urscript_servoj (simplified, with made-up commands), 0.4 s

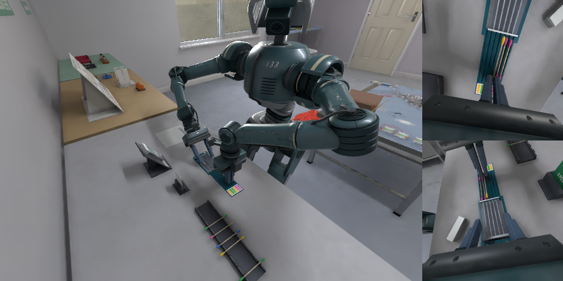R joints 75 38 -99 107 -84 36 -33, 407 10 29, -1 69 -72, 100 1 0, 51. L joints 93 43 -111 114 -96 71 -19, 402 166 25, 0 -1 -100, -100 0 0, 4. Torso joints 439. Base. Camera 718 544 558, -44 -68 -58, -83 56 -4
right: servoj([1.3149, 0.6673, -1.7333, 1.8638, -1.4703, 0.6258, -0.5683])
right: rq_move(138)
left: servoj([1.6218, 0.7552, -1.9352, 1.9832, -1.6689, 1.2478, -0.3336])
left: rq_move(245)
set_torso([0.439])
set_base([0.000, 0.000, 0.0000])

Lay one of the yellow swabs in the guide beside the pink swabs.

right: servoj([1.3336, 0.7041, -1.7306, 1.8913, -1.4621, 0.6491, -0.5633])
right: rq_move(156)
left: servoj([1.6184, 0.7487, -1.9369, 1.9851, -1.6772, 1.2462, -0.3200])
left: rq_move(241)
set_base([0.000, 0.000, 0.0003])
